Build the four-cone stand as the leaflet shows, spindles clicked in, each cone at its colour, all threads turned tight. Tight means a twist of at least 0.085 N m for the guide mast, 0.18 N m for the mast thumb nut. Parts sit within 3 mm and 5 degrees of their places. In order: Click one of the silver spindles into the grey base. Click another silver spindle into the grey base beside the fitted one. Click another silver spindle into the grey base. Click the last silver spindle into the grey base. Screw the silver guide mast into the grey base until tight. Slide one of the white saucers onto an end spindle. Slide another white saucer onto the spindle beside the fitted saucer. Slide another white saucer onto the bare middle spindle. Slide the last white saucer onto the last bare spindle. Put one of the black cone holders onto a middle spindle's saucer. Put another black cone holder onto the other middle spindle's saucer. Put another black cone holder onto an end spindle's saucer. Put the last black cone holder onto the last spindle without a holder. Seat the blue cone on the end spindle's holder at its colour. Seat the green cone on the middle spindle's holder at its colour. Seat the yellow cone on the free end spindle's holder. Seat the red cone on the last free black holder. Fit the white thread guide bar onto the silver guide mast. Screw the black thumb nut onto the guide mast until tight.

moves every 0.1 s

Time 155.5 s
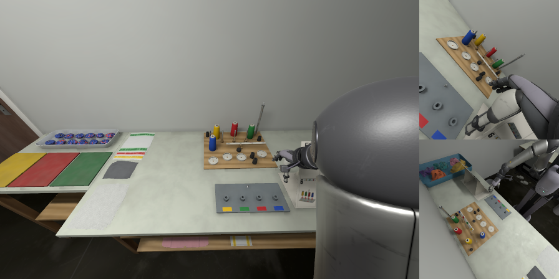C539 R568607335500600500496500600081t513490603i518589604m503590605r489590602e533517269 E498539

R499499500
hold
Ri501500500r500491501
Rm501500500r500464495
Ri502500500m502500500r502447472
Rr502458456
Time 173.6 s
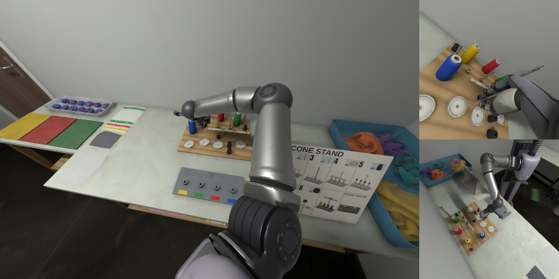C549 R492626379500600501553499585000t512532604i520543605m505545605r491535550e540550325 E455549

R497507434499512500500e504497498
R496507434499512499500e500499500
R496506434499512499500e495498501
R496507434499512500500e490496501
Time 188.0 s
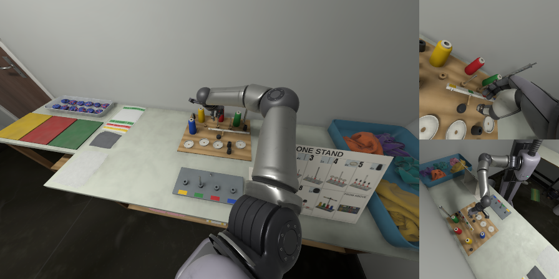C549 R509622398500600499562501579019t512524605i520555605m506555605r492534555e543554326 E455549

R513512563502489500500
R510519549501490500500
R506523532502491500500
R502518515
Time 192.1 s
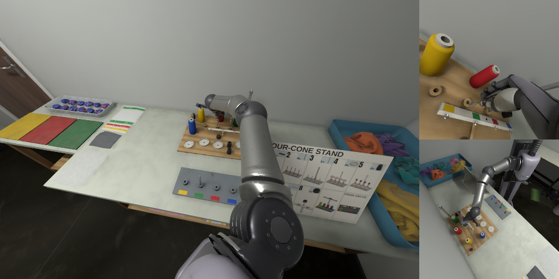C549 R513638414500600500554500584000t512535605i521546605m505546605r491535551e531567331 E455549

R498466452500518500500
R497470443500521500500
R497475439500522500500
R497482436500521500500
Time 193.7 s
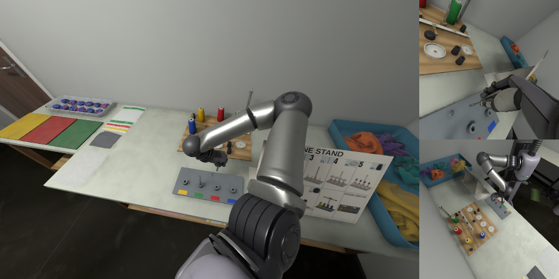C549 R509633327499600501597500525000t512536605i521546605m505546605r491535551e552555323 E455549

R497525447499509499500
R498526462499507499500
R498522477
hold
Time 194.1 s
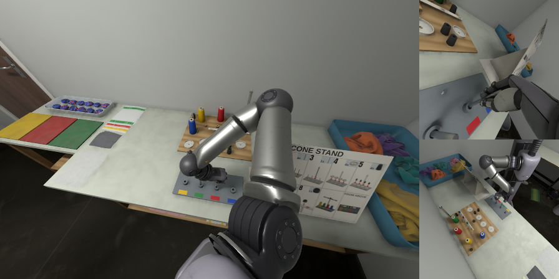C549 R509641315500600501598499518000t512536605i521546605m505546605r491535551e542555327 E455549

R499505496499501501500
hold
R500500499
hold
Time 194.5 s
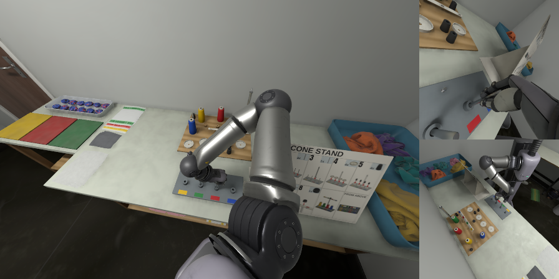C549 R508642315500600500598500517000t512536605i521546605m505546605r491535551e541555327 E455549

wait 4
R501502499
R501506498
R501509498e497506502
R501509499e497506502
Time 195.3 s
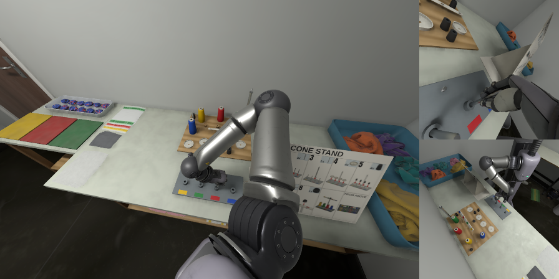C549 R509644314500600500598500518000t512536605i521546605m505546605r491535551e541556327 E455549

R500506499e499505502
hold
hold
hold
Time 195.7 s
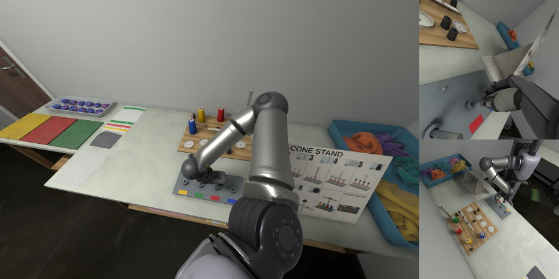C549 R509646315499600500598500518000t512536605i521546605m505545605r491535551e541558328 E455549

hold
R499496500
R498492501
hold
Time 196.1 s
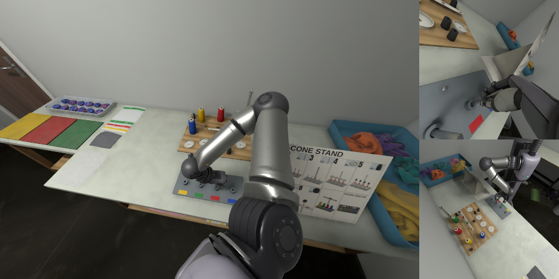C549 R509645315500600500598500518000t512536605i521546605m505545605r491535551e541557327 E455549

hold
R499498499
hold
hold
hold
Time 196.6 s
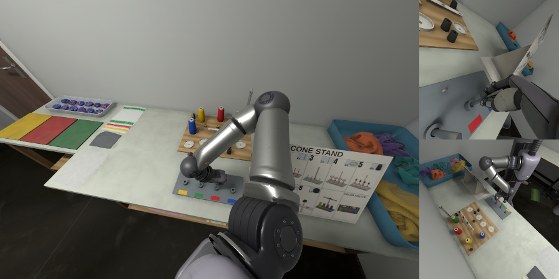C549 R508644315500600500598500518000t512536605i521547605m505545605r491535551e541557327 E455549

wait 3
R500502499
R500506498
R499509498
R499509499
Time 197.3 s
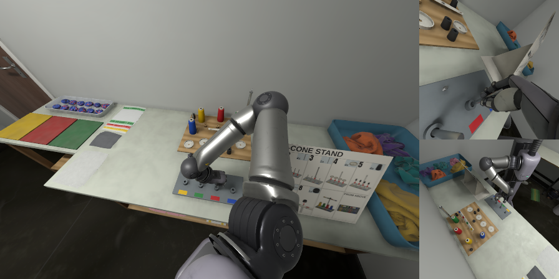C549 R508646315500600500598500518000t512537605i521547605m505544604r491535551e540557328 E455549

hold
hold
hold
hold
hold
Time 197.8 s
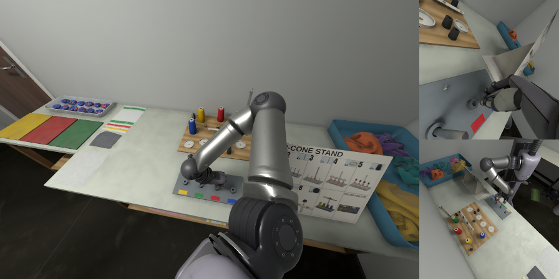C549 R508647315500600500598500518000t512537605i521546605m505544604r491535551e539558328 E455549

R500497500
R500493500
R501493499
R501494499
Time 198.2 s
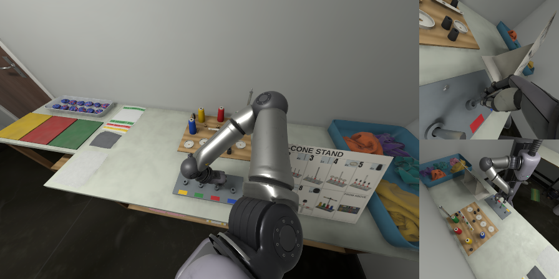C549 R508645315499600500598501518000t512537605i521546605m505544605r491535551e540557328 E455549

R500496499
hold
hold
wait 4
R499501500
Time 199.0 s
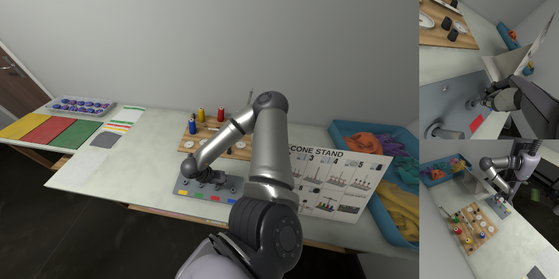C549 R508645315499600500598501518000t512537604i520546605m505544605r491535551e541557327 E455549

R499504500
R499507500
R499509500
hold
